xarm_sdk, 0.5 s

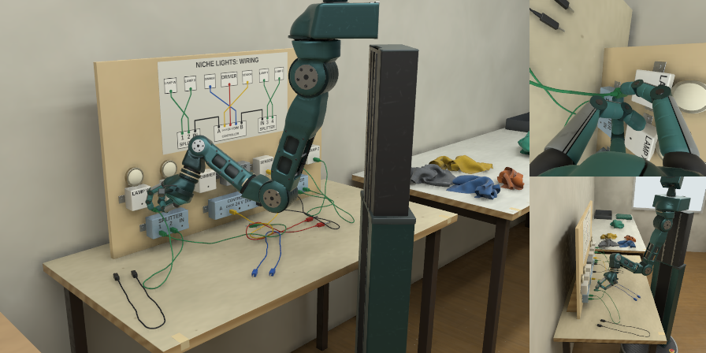R 540 -134 167, 72 -25 -65, 26 -77 59, 21, tips 0 29 105, 12 7 149, -12 7 149. Base. Camera 151 1479 735, 4 -96 -28, -100 -4 -1
arm.set_servo_cartesian([540.4, -133.9, 166.5, 137.8, -29.2, 42.2])
arm.set_gripper_position(119)
arm.move_thumb(0.0, 28.6, 105.2)
arm.move_index(11.8, 6.8, 148.5)
arm.move_middle(-11.8, 6.8, 148.9)
base.move(0.0, 0.0, 0.0)

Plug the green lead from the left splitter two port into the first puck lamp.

arm.set_servo_cartesian([561.8, -150.9, 171.9, 137.7, -30.3, 45.0])
arm.set_gripper_position(34)
arm.move_thumb(0.0, 28.7, 105.2)
arm.move_index(-5.7, -2.9, 136.2)
arm.move_middle(5.8, -4.0, 136.5)
